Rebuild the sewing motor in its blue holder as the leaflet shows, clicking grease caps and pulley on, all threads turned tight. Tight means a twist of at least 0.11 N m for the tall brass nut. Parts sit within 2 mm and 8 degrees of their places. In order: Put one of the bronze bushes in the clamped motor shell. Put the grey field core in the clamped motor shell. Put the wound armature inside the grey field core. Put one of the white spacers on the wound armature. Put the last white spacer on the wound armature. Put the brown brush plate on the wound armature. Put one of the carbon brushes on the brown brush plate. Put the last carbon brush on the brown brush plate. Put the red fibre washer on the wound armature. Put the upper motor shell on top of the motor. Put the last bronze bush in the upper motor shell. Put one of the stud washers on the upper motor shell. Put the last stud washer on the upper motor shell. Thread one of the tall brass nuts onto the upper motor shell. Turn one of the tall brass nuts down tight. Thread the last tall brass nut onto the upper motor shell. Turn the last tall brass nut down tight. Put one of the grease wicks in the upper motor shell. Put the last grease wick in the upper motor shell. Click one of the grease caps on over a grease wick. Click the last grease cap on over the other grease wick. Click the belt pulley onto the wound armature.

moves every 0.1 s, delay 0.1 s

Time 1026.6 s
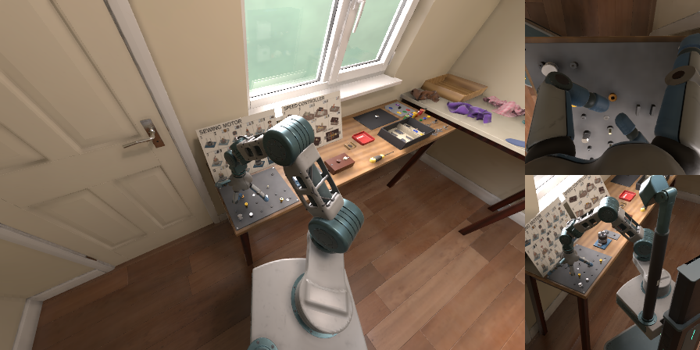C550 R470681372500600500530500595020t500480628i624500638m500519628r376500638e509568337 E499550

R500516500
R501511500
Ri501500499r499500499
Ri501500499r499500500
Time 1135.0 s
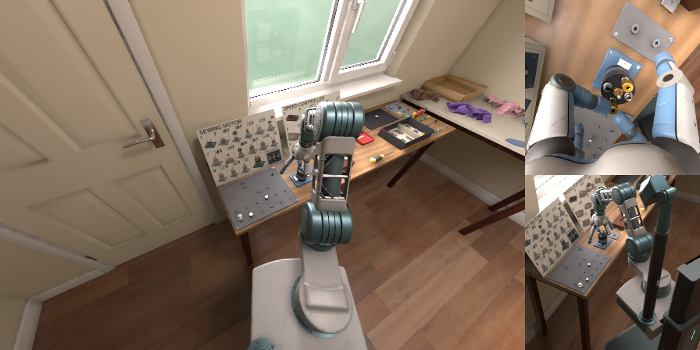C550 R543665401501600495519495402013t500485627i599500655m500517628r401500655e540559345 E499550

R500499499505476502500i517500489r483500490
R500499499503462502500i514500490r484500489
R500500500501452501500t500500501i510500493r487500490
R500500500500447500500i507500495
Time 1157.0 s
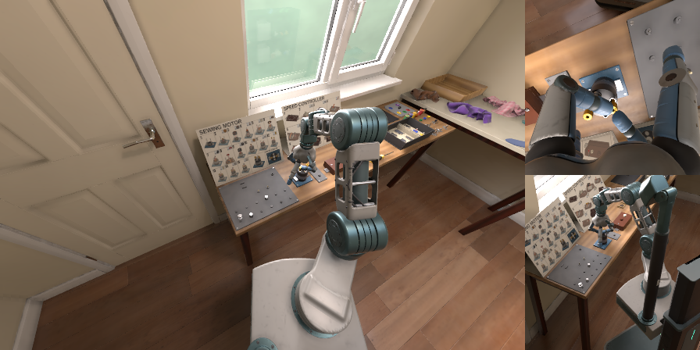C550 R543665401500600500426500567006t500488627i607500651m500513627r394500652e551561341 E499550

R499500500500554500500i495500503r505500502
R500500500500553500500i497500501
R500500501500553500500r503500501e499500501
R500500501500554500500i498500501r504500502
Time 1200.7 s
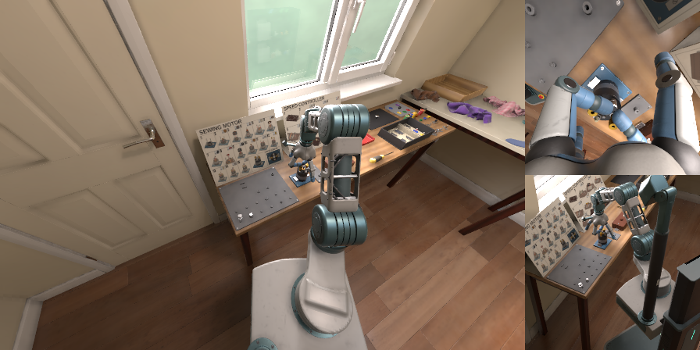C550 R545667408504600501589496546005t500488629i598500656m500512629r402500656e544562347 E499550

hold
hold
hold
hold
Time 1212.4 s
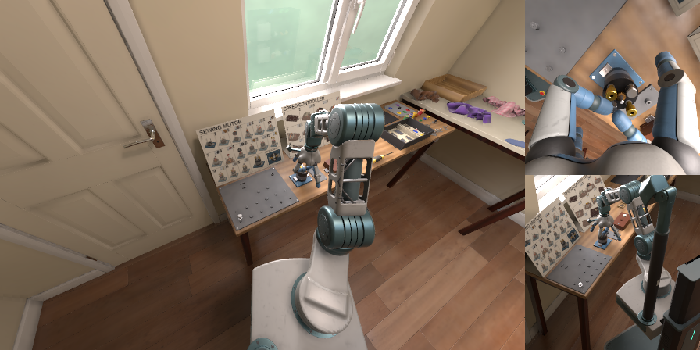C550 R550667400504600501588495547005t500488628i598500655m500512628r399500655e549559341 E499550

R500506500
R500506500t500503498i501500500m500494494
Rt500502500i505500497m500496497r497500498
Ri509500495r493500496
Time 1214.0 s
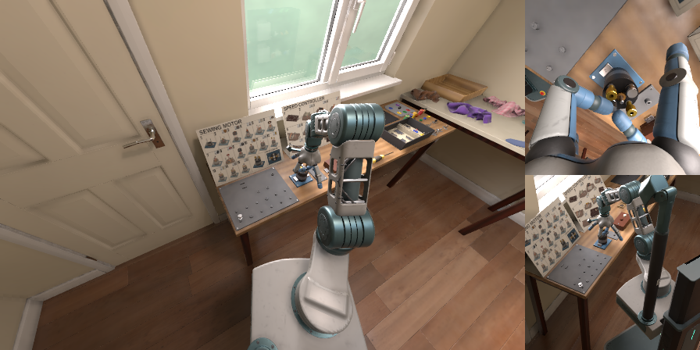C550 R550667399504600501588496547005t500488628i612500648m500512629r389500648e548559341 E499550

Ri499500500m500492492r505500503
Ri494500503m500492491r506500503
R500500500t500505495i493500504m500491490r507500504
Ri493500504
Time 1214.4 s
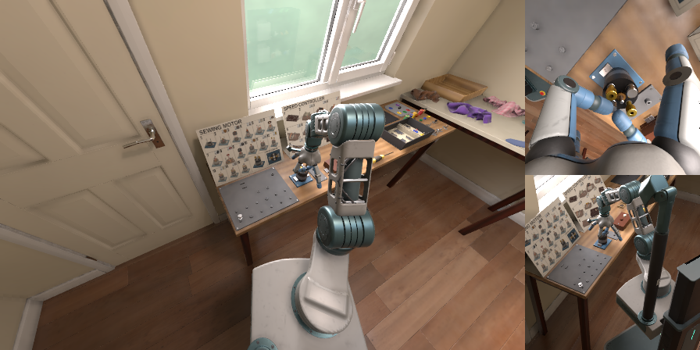C550 R550667399504600501588496547005t500488628i608500650m500512629r395500652e548559341 E499550

Ri494500503r504500503
Ri495500503r504500502
Ri495500503
hold
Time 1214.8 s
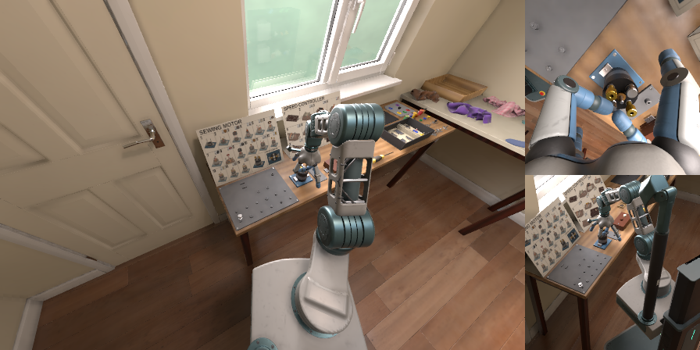C550 R550667400504600501588495547005t500488628i602500653m500512629r400500655e549559341 E499550

hold
hold
Rt500503497i499500500m500493493
Rt500501499i500500499m500498498
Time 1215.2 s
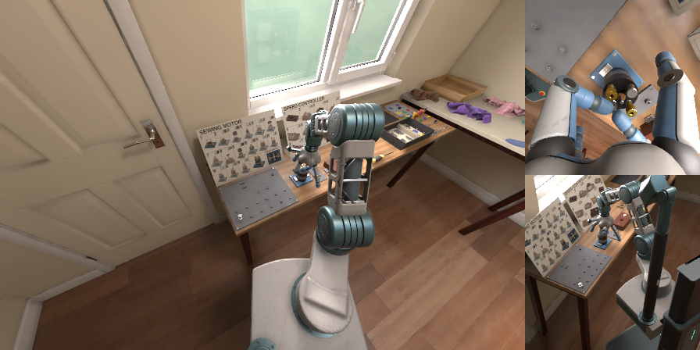C550 R550667400504600501588495547005t500488628i598500655m500512629r402500655e549559341 E499550

Rt500499500i501500500m500501500
Rt500496500i501500500m500504500
Rt500495500m500505500
hold
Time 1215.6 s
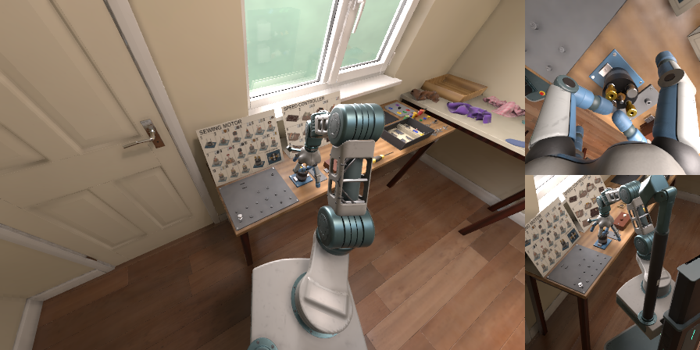C550 R550667400504600501588495547007t500487628i599500655m500513628r402500655e549559341 E499550

Ri508500496r491500496
Ri515500491m500501499r483500490
Rt500501499i518500489m500500499r483500489
Ri514500490r484500489
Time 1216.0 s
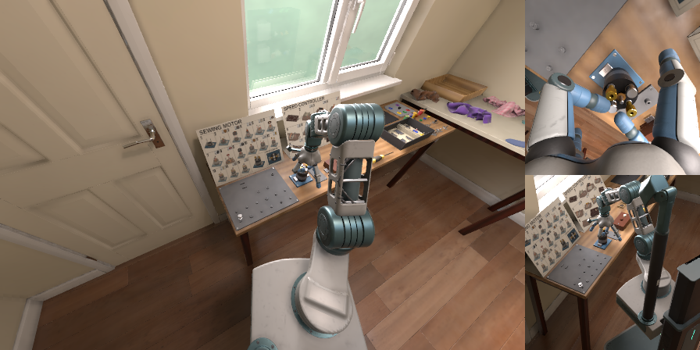C550 R550667400504600501588496547015t500483628i609500650m500517628r391500650e548559341 E499550

Ri511500491r489500492
Ri507500494r493500494
hold
R499497499t500495500i502500498m500505500r498500498
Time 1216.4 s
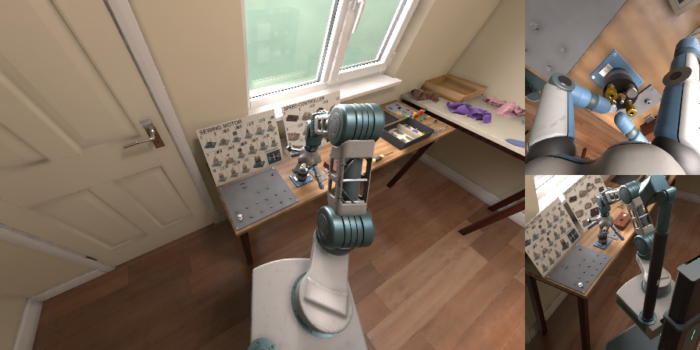C550 R550667400504600501588496547014t500484627i621500641m500517628r378500640e548559341 E499550

R495487497499499500500
R487478492498496501500i501500499
R472479483497491502500i501500499
R459487474495487504500
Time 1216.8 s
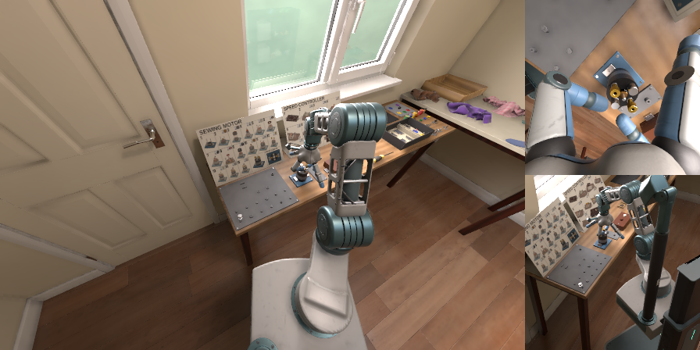C550 R547662398504600500587497549023t500479627i623500639m500521628r376500639e548556338 E499550

R451494469493485504500
R449498468492484504500
R448500467492484504500
R448500467492484504500
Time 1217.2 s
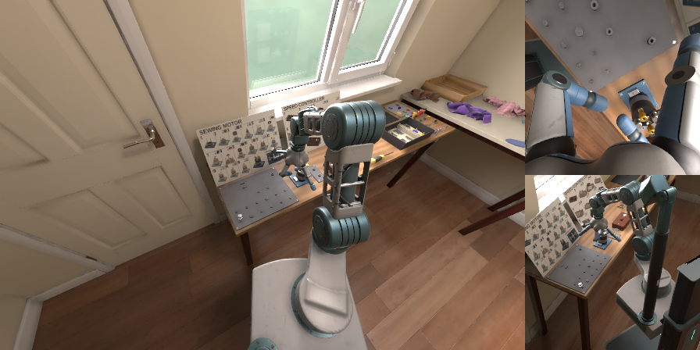C550 R528658386500600492575505566024t500479627i624500638m500522628r376500639e541553332 E499550

R448500467492484503500
R447501468492484503500
R447503468491484502500
R448504468491484502500
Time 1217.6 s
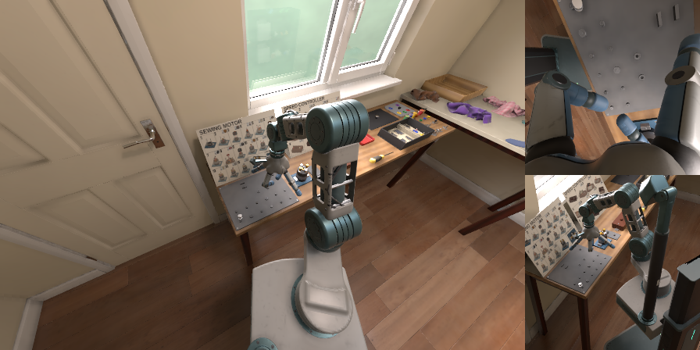C550 R503659369499598480554518582024t500479627i624500638m500522628r376500639e528553331 E499550

R448507468491484501500
R449510469492484501500
R452515471493485500500
R458519474493487500500
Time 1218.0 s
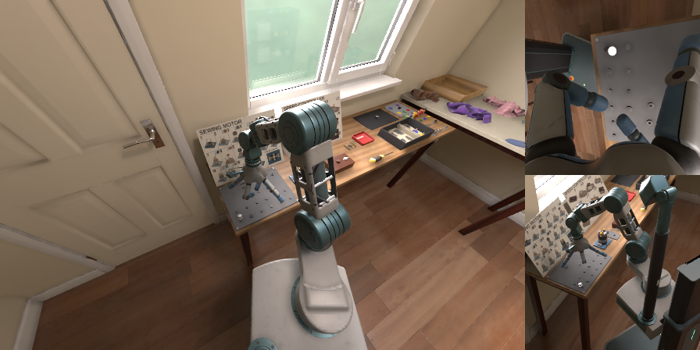C550 R484661357504595469536527589024t500479627i624500638m500522628r376500639e517555333 E499550

R469524480495491500500
R479525487497494501500
R489521493498497501500
R495515497
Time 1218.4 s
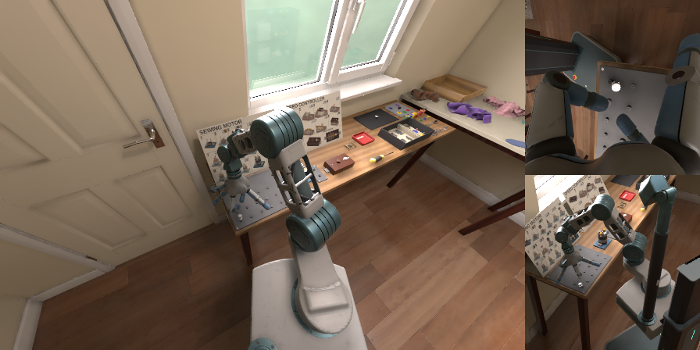C550 R470671348510592463523534591024t500479627i624500638m500522628r376500639e502562337 E499550

R499508500
hold
hold
hold
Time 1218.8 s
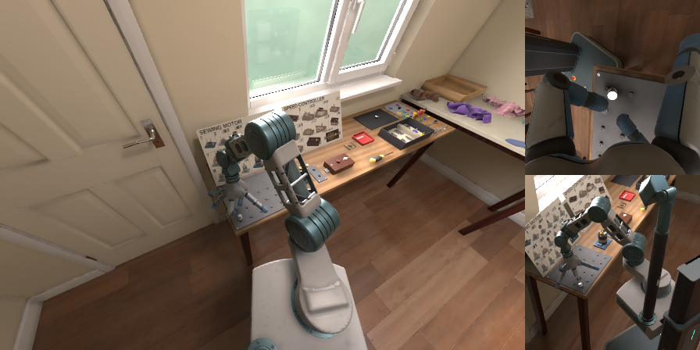C550 R469675347509592462522535591024t500479627i624500638m500522628r376500639e499564338 E499550

hold
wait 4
R501508497499499500500
R502516493
R502519492499500501500e498508505
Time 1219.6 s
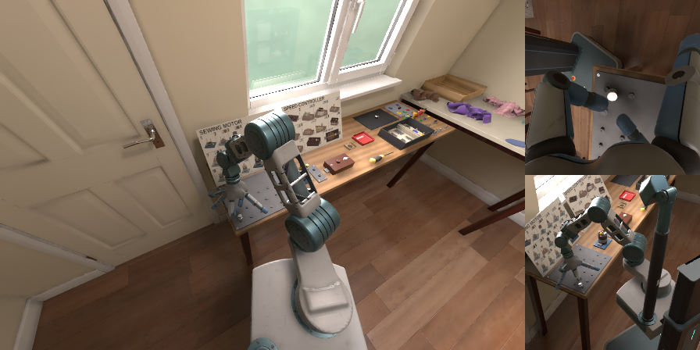C550 R469677346510592462521536591024t500479627i624500638m500522628r376500638e499564339 E499550

R502518492e499509505
R502514494
R501510495
R500505498
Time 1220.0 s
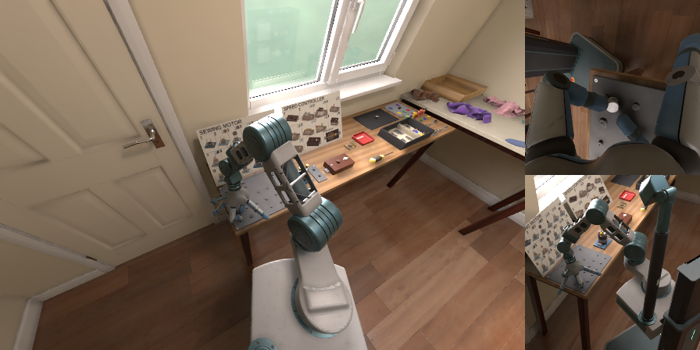C550 R470684343509592461521536591024t500479627i624500638m500522628r376500638e498568341 E499550

hold
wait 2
Rt500505500m500495500
hold
Rt500505500m500495500
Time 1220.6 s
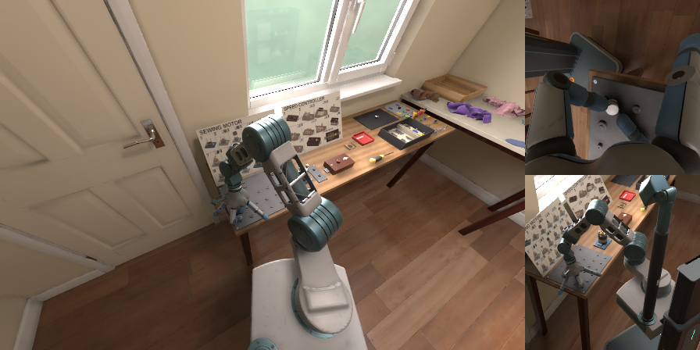C550 R470685343509592461521536591022t500480627i624500638m500521628r376500638e497568341 E499550

Rt500505500m500495500
Rt500505500m500495500
Rt500501500m500499499
Rt500501497i499500501m500497496r501500500
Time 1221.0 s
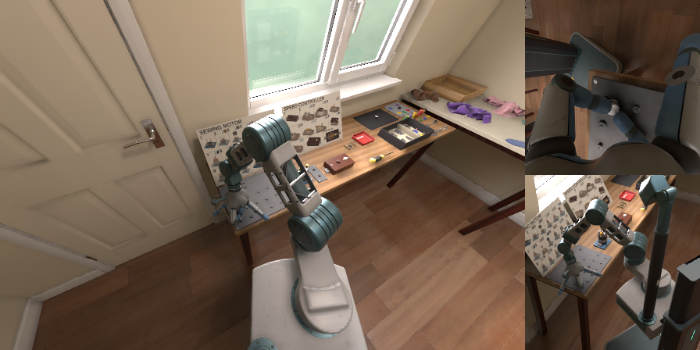C550 R469684343509592461521536591011t500486629i624500638m500515629r376500638e497568341 E499550

Rt500502497i497500502r503500502
R500499499i496500504m500497498r505500504
R500492500t500503498i495500505m500496498r505500504
R500485500i493500505r505500504
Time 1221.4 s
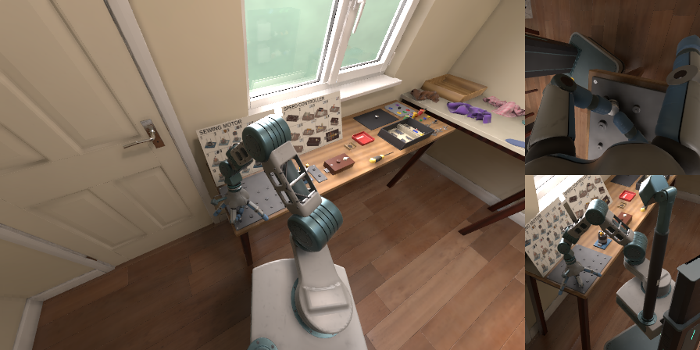C550 R470685343509592461521536591010t500485627i621500641m500515627r379500640e498568341 E499550

R501484500t500503498i495500504m500495497r505500504
R501488499t500504498i495500504m500494496r505500504
R500494500t500504497i493500505m500494495r506500504
R500498500i494500504m500493494r507500505
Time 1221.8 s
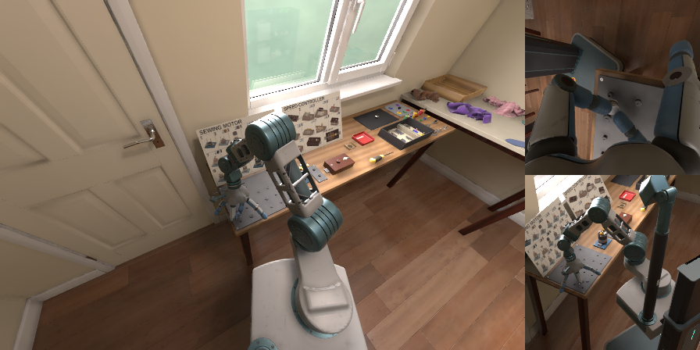C550 R470679343508592461521536591010t500486627i615500646m500515628r385500645e500565339 E499550

Rt500504496i497500502r507500504
Ri496500502r506500504
Rt500504497i496500502r506500504
Rt500502499i497500501m500496497r503500502
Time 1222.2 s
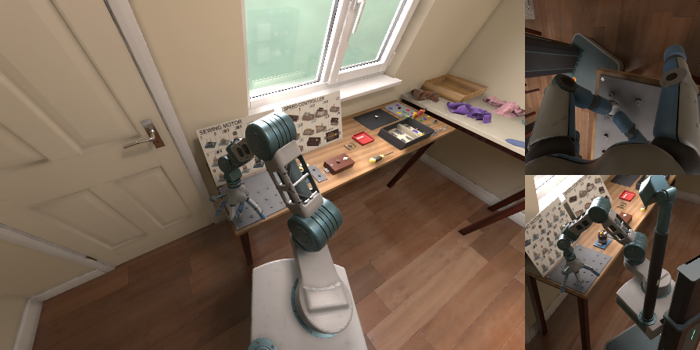C550 R470678343509592461521536591010t500486627i609500650m500515628r393500650e500565339 E499550

Ri501500499r498500499
Rt500502498i504500498r495500497
R500498500i505500497r494500496
R503487502500499500500
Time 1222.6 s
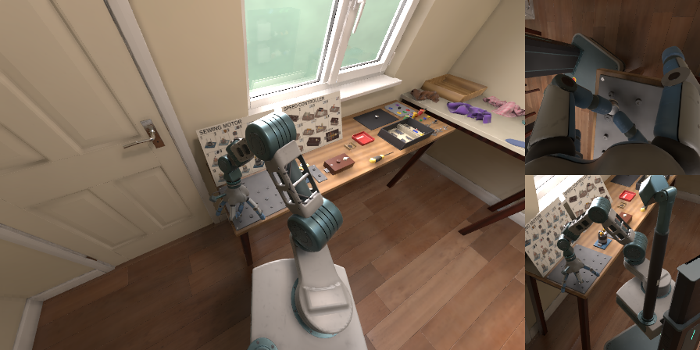C550 R470678343509592461521536591010t500486628i608500650m500515628r393500651e500565339 E499550

R507475505501498500500i503500498r496500498
R519467514503496500500
R531465523505492500500
R540470530506490501500r497500498
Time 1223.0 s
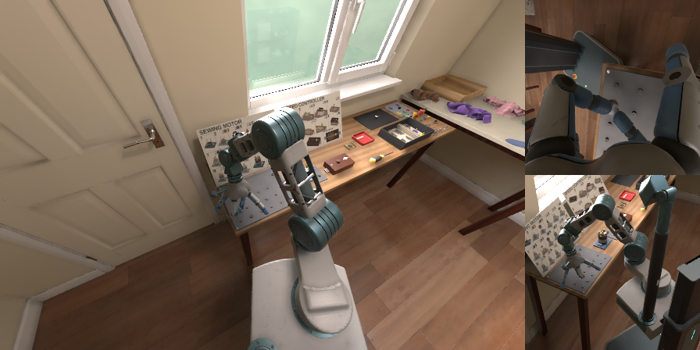C550 R473669346510593464518534592010t500486627i612500648m500515628r388500648e506560335 E499550

R545477534507489501500r495500496
R548484536508488502500
R549488537508487502500
R550492538508487502500
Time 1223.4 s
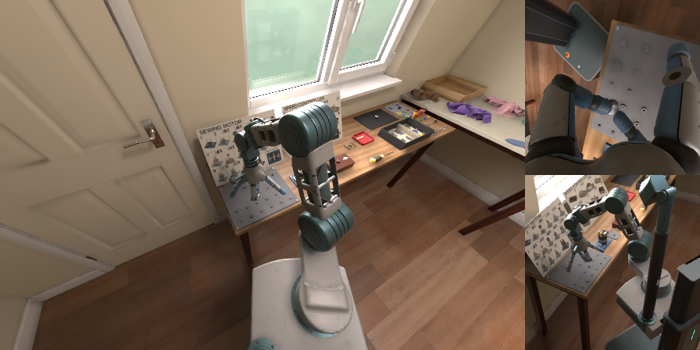C550 R492659360512596475502525597010t500486627i613500647m500515628r384500645e521554331 E499550

R550495538508487502500
R551497538508487503500
R551498538508487503500
R551499539508488504500
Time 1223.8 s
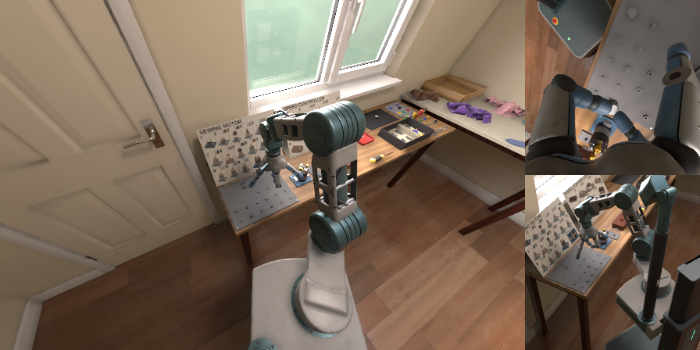C550 R513656377510599488483514597010t500486627i613500647m500515628r383500644e533553330 E499550

R550500538508488504500
R549500536507488504500
R545501534506489504500
R537503529506491504500
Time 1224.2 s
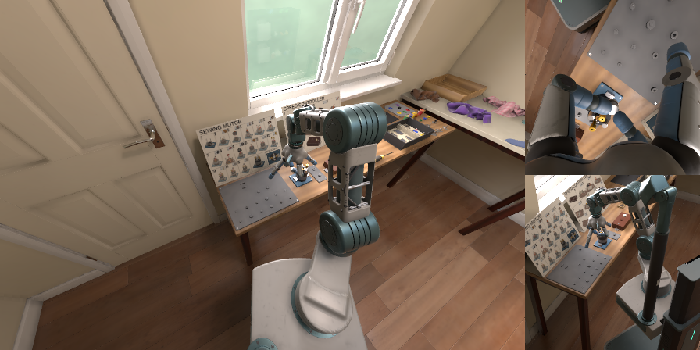C550 R533656393505600499465503593010t500486627i613500647m500515628r383500644e545555333 E499550

R530505522505493504500
R520507514503495502500
R511509508502497501500
R504506504
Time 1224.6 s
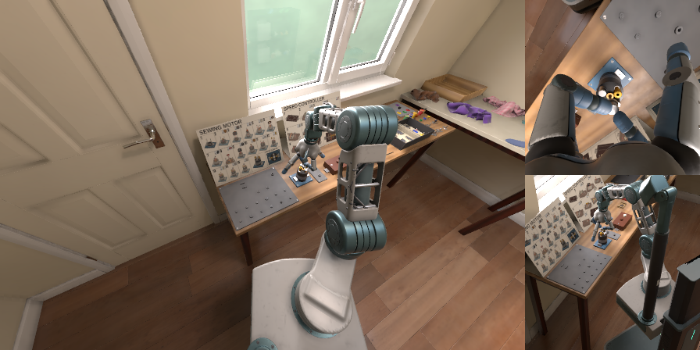C550 R546658403500600505454495589010t500486627i613500647m500515628r383500644e553558337 E499550

R501502501
hold
hold
hold
hold
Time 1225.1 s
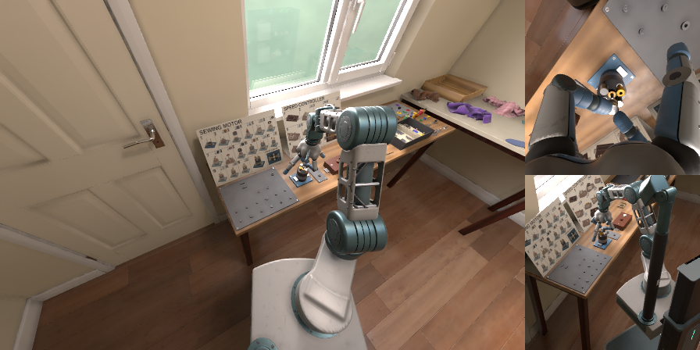C550 R547660404499600506453494588010t500486627i613500647m500515628r383500644e553558338 E499550

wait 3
R500501500
R500504500
R500506500
R500506500
R500505500
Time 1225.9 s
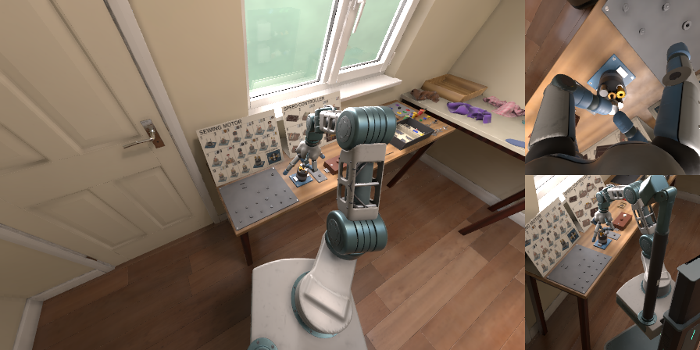C550 R547661404499600506453494588010t500486627i613500647m500515628r383500644e553559338 E499550

R500505500t500502499m500496496
R500506500
R500506500
R500506500
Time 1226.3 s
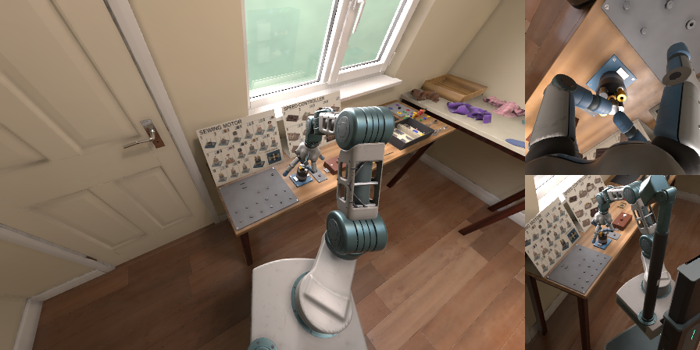C550 R547664404499600506453494588010t500486628i613500647m500515628r383500644e553560340 E499550

R500505500
R500504500t500503498i498500501m500495495r501500501
R500504500i497500502m500494495r502500501
R500504500t500503497i496500503r503500502
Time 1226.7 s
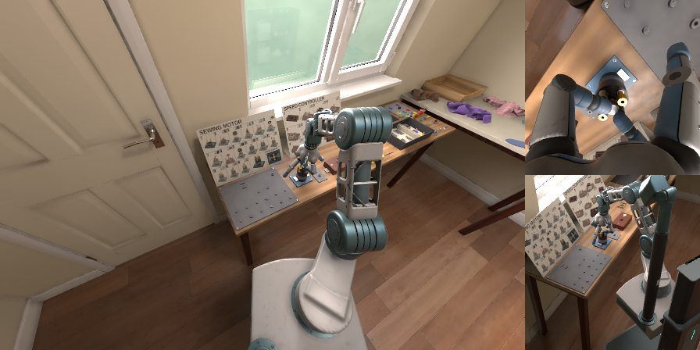C550 R547666404499600506453494588010t500486628i612500648m500515628r383500644e553560340 E499550

R500505500t500502499i498500502m500496496
R500506499i501500500r504500503
R500506499
R500507499i505500496r502500501
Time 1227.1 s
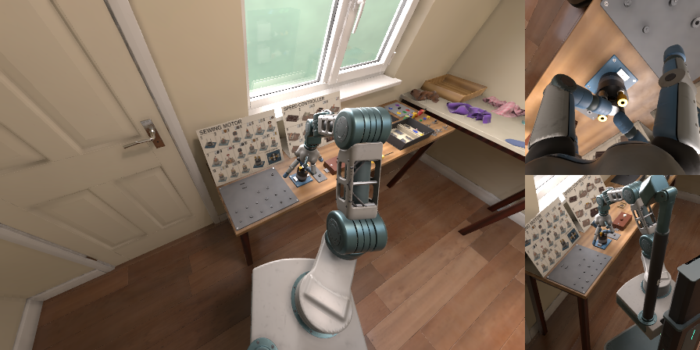C550 R547666404499600507453494588010t500486626i610500650m500515627r386500646e553561341 E499550

R500508500t500501501i506500495
R500508500
hold
hold
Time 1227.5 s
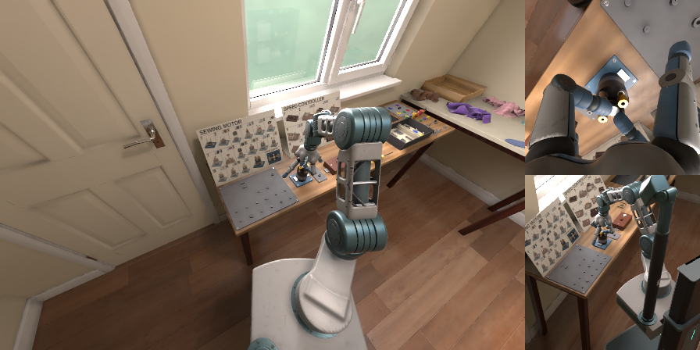C550 R547667405499600507454494588010t500486625i616500645m500516627r388500648e553561341 E499550

hold
R500505500
R500503500
R500501500
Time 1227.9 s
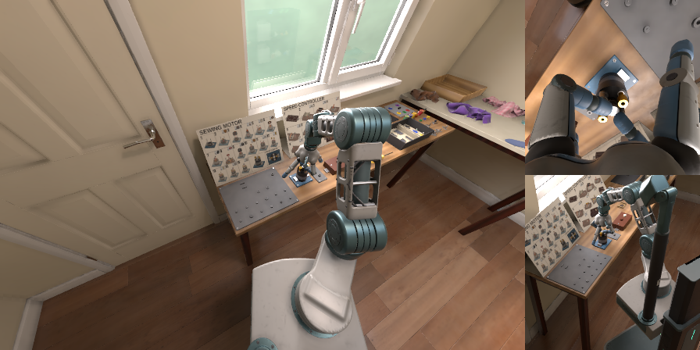C550 R547666404499600507454494588010t500486626i616500645m500516627r388500647e553561341 E499550

R500499500
R500497500
R500496500
Ri501500499m500495495
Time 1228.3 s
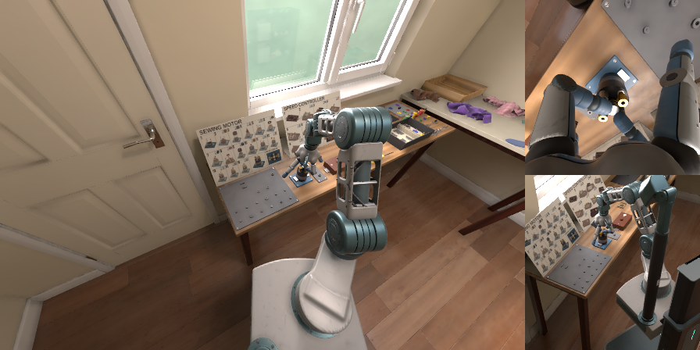C550 R547666404499600506453494588010t500486627i616500645m500515628r388500647e553560340 E499550

Rt500502499i500500499m500494494r501500501
R499498500t500502498i499500501r503500502
Rt500503498i494500504m500493493r504500503
Ri493500505r505500503
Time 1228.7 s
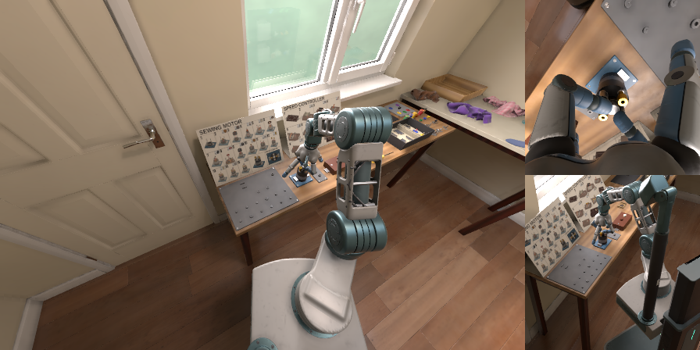C550 R547666404499600506454494588010t500486628i616500645m500515628r390500649e553560340 E499550

R500500500t500503497m500492492r505500503
Rt500504497i493500504m500492491r505500503
Ri493500504m500491491r505500503
Rt500504497i493500504r505500503
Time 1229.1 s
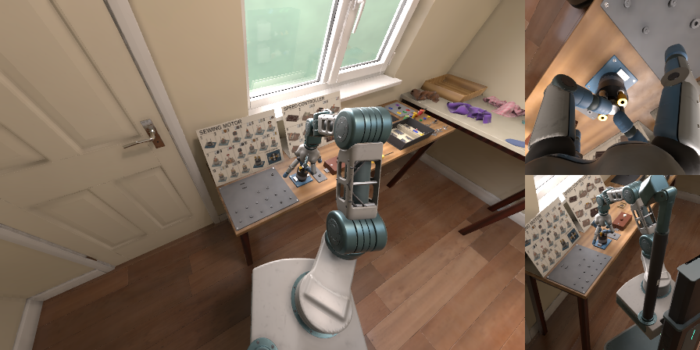C550 R547666404499600506453494588010t500486628i609500650m500515628r395500652e553560340 E499550

Ri494500503m500492492r504500502
Rt500502499i499500500m500497497r500500499
Rt500499500i504500498m500501500r497500498
Rt500497500m500503500
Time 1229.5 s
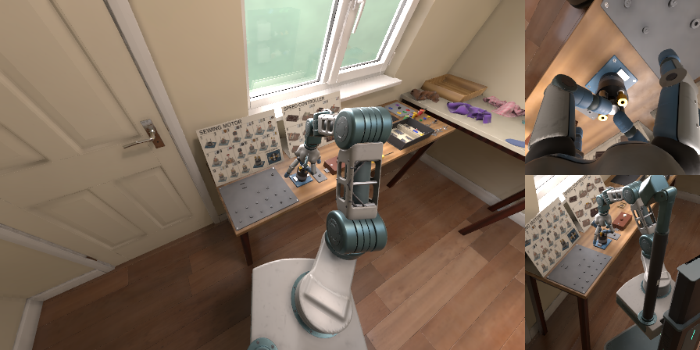C550 R547666404499600506453494588010t500486628i602500653m500515629r399500654e553560340 E499550

Rt500495500m500505500
Ri506500496r493500496
Rt500497500i511500492m500502499r487500492
Ri513500491r485500490
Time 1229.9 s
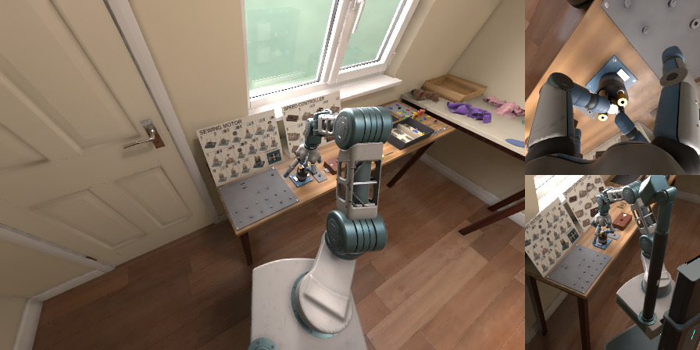C550 R547666404499600506453494588018t500482628i608500650m500519629r395500652e553560340 E499550

Ri510500492r488500491
Ri507500494r492500493
Rr495500495
Ri502500498r497500497
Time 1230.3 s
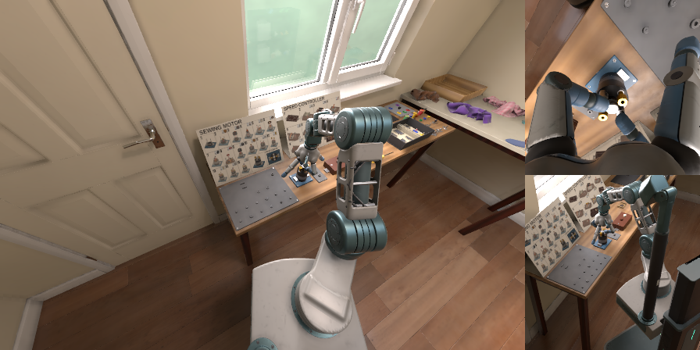C550 R547666404499600506453494588020t500480628i621500641m500519628r379500641e553560340 E499550

Ri502500498
R500499500t500497500m500504500r499500499
R500490500t500488500i501500499m500512500
R500479500
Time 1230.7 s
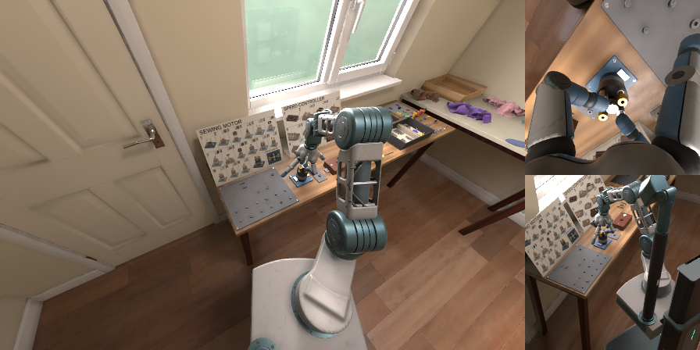C550 R547664404499600506453494588029t500476628i624500638m500524628r376500638e553560339 E499550

R502466498
R506457497499500500500
R514453493498500500500
R521455488497500500500
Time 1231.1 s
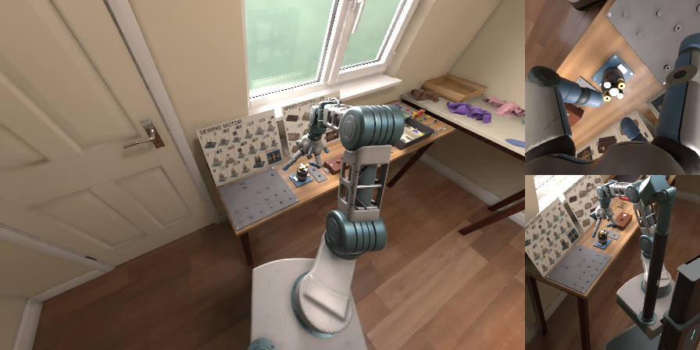C550 R549650403499600506454494588044t500468628i624500638m500531628r376500638e554556334 E499550

R528465483497500500500
R532477480497500500500
R531488482497500500500
R527495484497500499500
